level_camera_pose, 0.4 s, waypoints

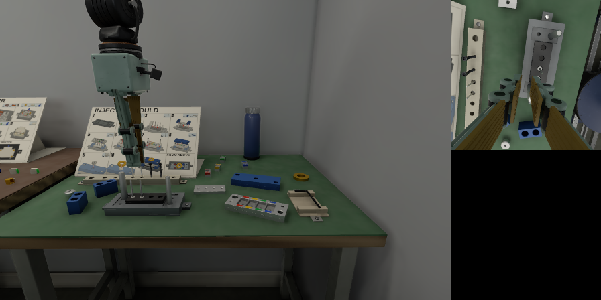R -236 174 548, 0 100 0, 0 0 -100, 17. Base. Camera 1089, 0 28 96, 100 1 0
R441543387500600500500500400017 B500500500

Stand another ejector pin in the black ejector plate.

R427545412500600500500500400017
